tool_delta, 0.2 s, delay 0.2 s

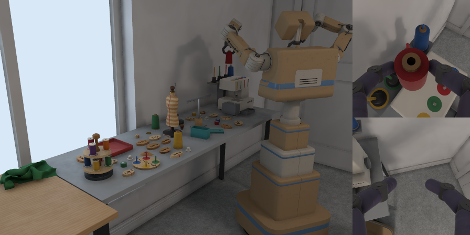R 882 241 2580, -39 71 58, 83 0 56, 37, tips 0 -27 146, 0 26 146. L 408 277 2566, 4 71 70, 100 0 -6, 38, tips 0 28 145, 0 -27 146. Base. Camera 721, 0 30 95, 100 0 0

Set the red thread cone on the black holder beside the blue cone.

R500500499500500500501t500500500i500500500 L500500499500500500486t500477492i500532487 B535493500
